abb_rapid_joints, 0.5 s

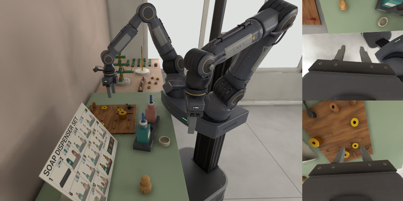R joints -13 28 -33 104 -7 47 34, 437 -317 146, 0 0 -100, -71 -70 0, 49. L joints -3 4 -5 105 -21 71 -35, 382 293 281, 0 0 -100, -63 -78 0, 46. Torso joints 519. Base. Camera 768 644 672, -47 -73 -50, -84 54 0
T_ROB_R: MoveAbsJ [-13.0,27.7,-32.7,103.9,-6.6,46.8,33.7], vmax, fine, tool0;
T_ROB_R: g_MoveTo 48.9;
T_ROB_L: MoveAbsJ [-2.5,4.5,-5.1,105.0,-20.7,70.8,-34.6], vmax, fine, tool0;
T_ROB_L: g_MoveTo 45.8;
Set_torso [519.3];
Set_base [0.0,0.0,0.0];

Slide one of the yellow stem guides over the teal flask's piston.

T_ROB_R: MoveAbsJ [2.4,41.1,-27.9,92.6,-0.9,41.8,22.6], vmax, fine, tool0;
T_ROB_L: MoveAbsJ [-2.5,4.4,-5.1,105.0,-20.7,70.8,-34.6], vmax, fine, tool0;
